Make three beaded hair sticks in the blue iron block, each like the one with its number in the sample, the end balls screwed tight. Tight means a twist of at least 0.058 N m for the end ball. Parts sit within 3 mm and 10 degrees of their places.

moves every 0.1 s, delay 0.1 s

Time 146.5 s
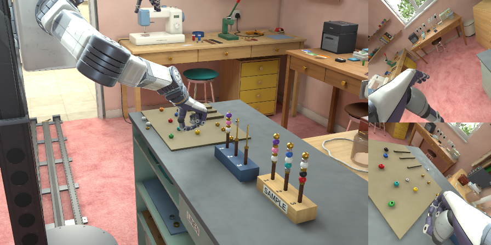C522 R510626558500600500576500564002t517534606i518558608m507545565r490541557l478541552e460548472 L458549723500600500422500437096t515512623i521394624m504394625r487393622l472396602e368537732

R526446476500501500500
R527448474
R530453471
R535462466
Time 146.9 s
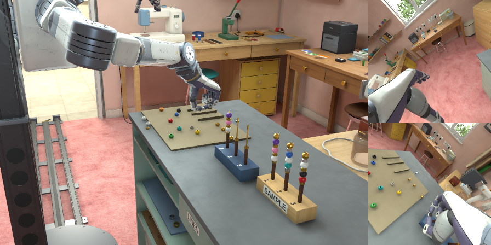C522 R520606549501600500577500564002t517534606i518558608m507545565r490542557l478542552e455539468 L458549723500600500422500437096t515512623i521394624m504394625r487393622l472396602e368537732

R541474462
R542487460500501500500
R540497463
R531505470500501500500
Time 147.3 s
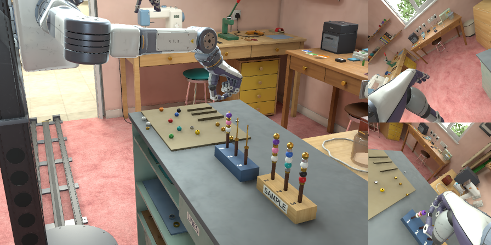C522 R534595536500600500577500564002t517534606i518558608m507545565r490542557l478542552e454537467 L458549723500600500422500437096t515512623i521394624m504394625r487393622l472396602e368537732

R521512481
R511517490
R504518496
R501514499
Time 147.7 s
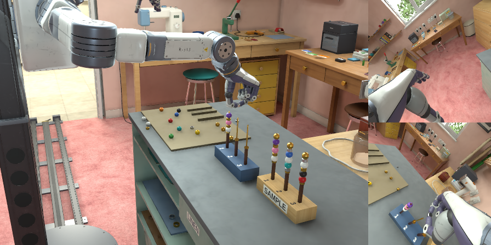C522 R544598528500600500578500563002t517534606i518558608m507545565r490542557l478542552e457539469 L458549723500600500422500437096t515512623i521394624m504394625r487393622l472396602e368537732

hold
hold
hold
hold
hold
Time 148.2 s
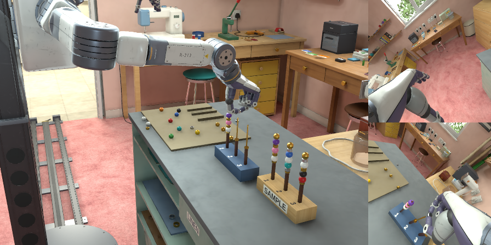C522 R544602527500600500578500563002t517534606i518558608m507545565r490542557l478542552e457540469 L458549723500600500422500437096t515512623i521394624m504394625r487393622l472396602e368537732

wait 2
R500501500
R500503500
R500505500
R500506501
R500506501
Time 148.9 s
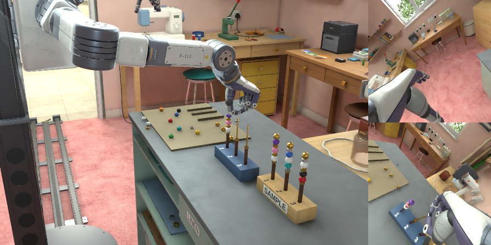C522 R544603527500600500578500563002t517534606i518558608m507545565r490542557l478542552e457540469 L458549723500600500422500437096t515512623i521394624m504394625r487393622l472396602e368537732

R500506501
R500505500t501502500i501495498r500501500
R500504500
R500503500
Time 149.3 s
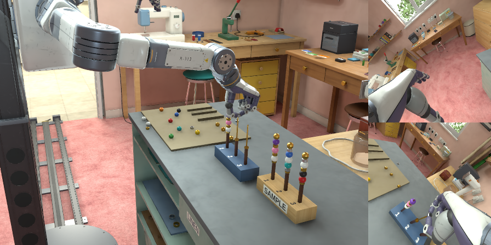C522 R544605528500600500578500563002t518534606i518557608m507545565r490542557l478542552e457541469 L458549723500600500422500437096t515512623i521394624m504394625r487393622l472396602e368537732

R500503500
R500503500
R500504500
R500505500
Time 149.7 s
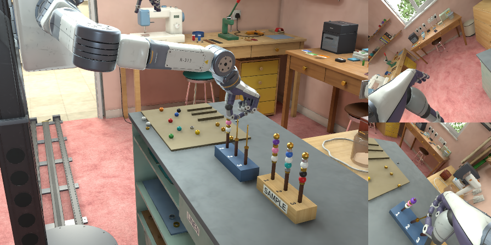C522 R544606528500600500578500563002t518533607i519557608m507545565r490542557l478542552e458541469 L458549723500600500422500437096t515512623i521394624m504394625r487393622l472396602e368537732

R500506500
R500506500
R500506500
R500506500
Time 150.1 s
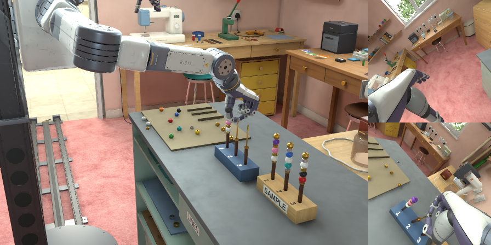C522 R544608528500600500578500563003t518533607i519557608m507545565r490542557l478542552e458542470 L458549723500600500422500437096t515512623i521394624m504394625r487393622l472396602e368537732

R500507501t500504498
R500507501
R500507500
R500506499
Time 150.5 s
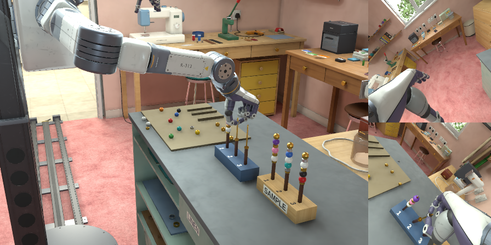C522 R544611528500600500578500563002t518533607i519557608m507545565r490542557l478542552e458542470 L458549723500600500422500437096t515512623i521394624m504394625r487393622l472396602e368537732

R500506499
R500506500
R500506500
R500506500
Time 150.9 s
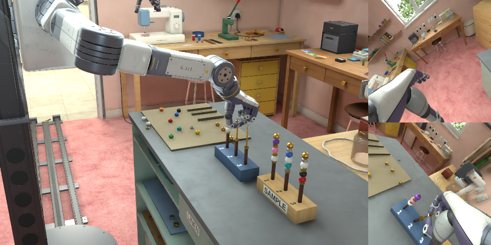C522 R544613528500600500578500563002t518533607i519557608m507545565r490542557l478542552e459543470 L458549723500600500422500437096t515512623i521394624m504394625r487393622l472396602e368537732

R500506500
R500506500
R500506501
R500507501
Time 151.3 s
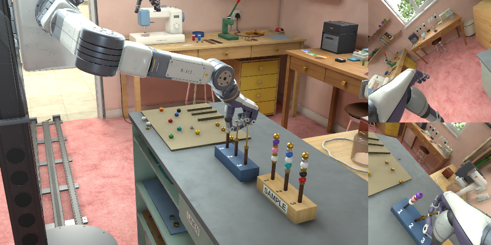C522 R544615528500600500578500563002t518533607i519557608m507545565r490542557l478542552e459544470 L458549723500600500422500437096t515512623i521394624m504394625r487393622l472396602e368537732

R500507501e502499501
R500507500
R500506500
R500506500
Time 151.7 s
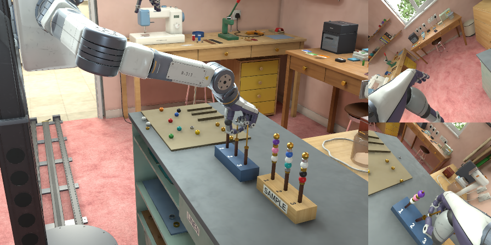C522 R544618528500600500578500563002t518533607i519557608m507545565r490542557l478542552e460544471 L458549723500600500422500437096t515512623i521394624m504394625r487393622l472396602e368537732

R500506500
R500506499
R500507499
R500506500
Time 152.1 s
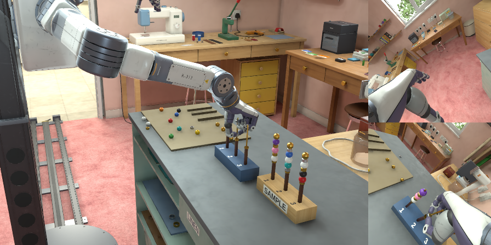C522 R544620528500600500578500563002t518533607i519557608m507545565r490542557l478542552e460544471 L458549723500600500422500437096t515512623i521394624m504394625r487393622l472396602e368537732

R500506500
R500504500t500501500i500498499
Rt499500500i500499500
Rt500498500i500502500
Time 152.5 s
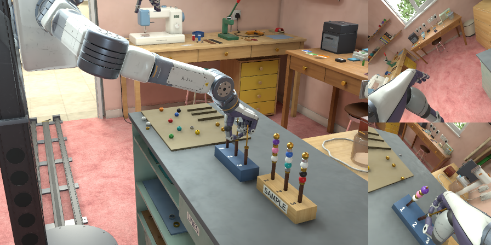C522 R544622528500600500578500563003t518533607i518557608m507545565r490542557l478542552e461545472 L458549723500600500422500437096t515512623i521394624m504394625r487393622l472396602e368537732

Rt500496500i500504500
Rt500492500i499510499m500499502r500500502l500499502
Rm500499505r500500503l500498503
Rt500498500i499505500m500499507r500500504l500499502
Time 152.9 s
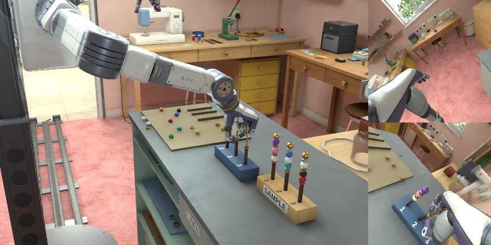C522 R544622528500600500578500563012t517527607i518564608m507544566r490542558l478541553e461545472 L458549723500600500422500437096t515512623i521394624m504394625r487393622l472396602e368537732

Rt500501499m500500506r500500504l501498503
Rm500500504r500500502l501498503
Rr500500502
Rt500501500m500500502r500500502l500500502
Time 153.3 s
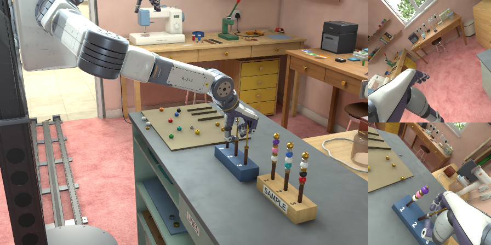C522 R544622528500600500578500563013t517527606i517567608m507544573r490542563l479538557e461545472 L458549723500600500422500437096t515512623i521394624m504394625r487393622l472396602e368537732

hold
Rr500499501
R500499500r500499501l500501501
R500494500
R500485500r500499501
R500470500l501500501
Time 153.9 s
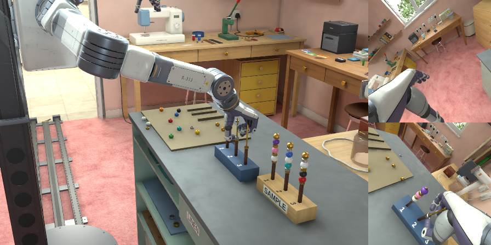C522 R544621528500600500578500563013t518528606i517567608m507544574r490541565l478539559e460545472 L458549723500600500422500437096t515512623i521394624m504394625r487393622l472396602e368537732

R499456500t500498500i500501500r500499501
R499445502
R496446506
R487469521
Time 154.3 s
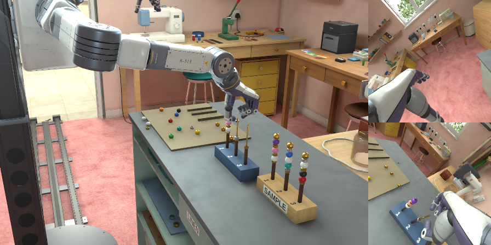C522 R544607528501600500578500563014t517526606i517568608m507544574r490540566l479539560e458541470 L458549723500600500422500437096t515512623i521394624m504394625r487393622l472396602e368537732

R476498536500499500500
R469519547500498501500
R468525550500498501500
R469525550500498500500
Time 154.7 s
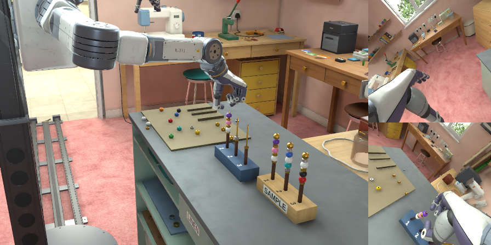C522 R536602539500600500577500564015t518526606i517568608m507544574r490540566l479539560e457540469 L458549723500600500422500437096t515512623i521394624m504394625r487393622l472396602e368537732

R468525550500498500500
R468524550500498500500e517516512
R468525550500498500500
R469525550
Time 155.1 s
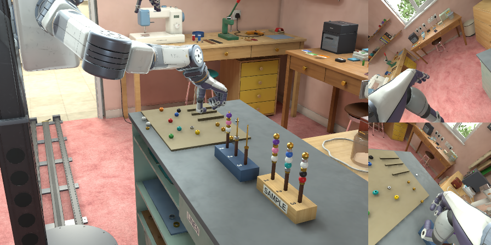C522 R522612560500600499575500566015t518526606i517568608m507544574r490540566l479539560e462546473 L458549723500600500422500437096t515512623i521394624m504394625r487393622l472396602e368537732

R468525550501498500500
R467525550
R468525548500498500500
R470525546
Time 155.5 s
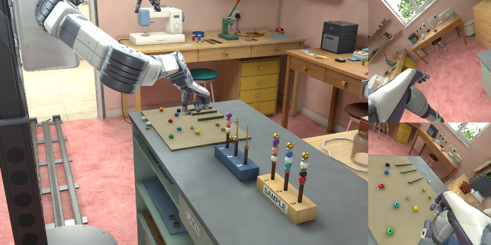C522 R511621576500600500574500567015t518526606i517568608m507544574r490540566l479539560e470556481 L458549723500600500422500437096t515512623i521394624m504394625r487393622l472396602e368537732

R473527542500498500500
R479528533e509528526
R487529521
R493525510
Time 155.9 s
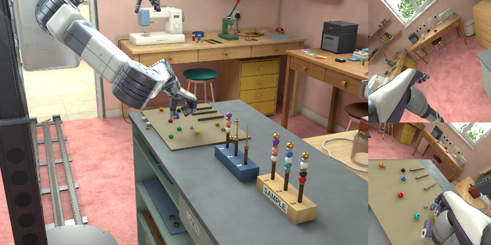C522 R500632593500600500573500569015t518526606i517568608m507544574r490540566l479539560e475569493 L458549723500600500422500437096t515512623i521394624m504394625r487393622l472396602e368537732

R497520504
R499512501
hold
hold
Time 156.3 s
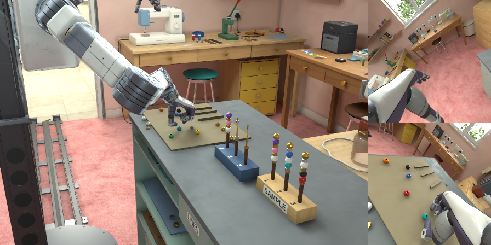C522 R499639594500600500573500569015t518526606i517568608m507544574r490540566l479539560e475574496 L458549723500600500422500437096t515512623i521394624m504394625r487393622l472396602e368537732

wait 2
R499503501
R499507501
R499511501
R500512500
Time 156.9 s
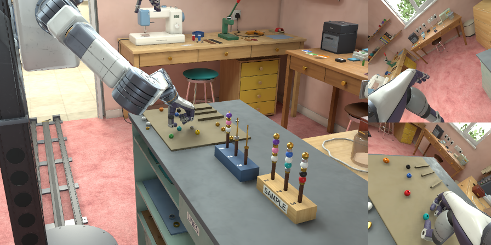C522 R498639595500600500573500569015t518526606i517568608m507544574r490540566l479539560e474575496 L458549723500600500422500437096t515512623i521394624m504394625r487393622l472396602e368537732

R500511500
R500509500
R500506500
hold
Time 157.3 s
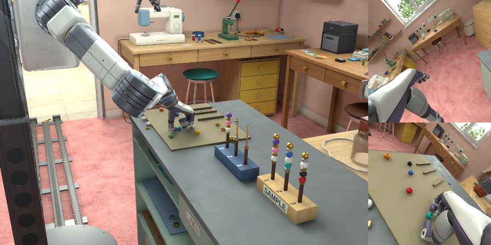C522 R498644595500600500573500569015t518526606i517568608m507544574r490540566l479539560e474577497 L458549723500600500422500437096t515512623i521394624m504394625r487393622l472396602e368537732

hold
Rt500505500i500495500
hold
hold
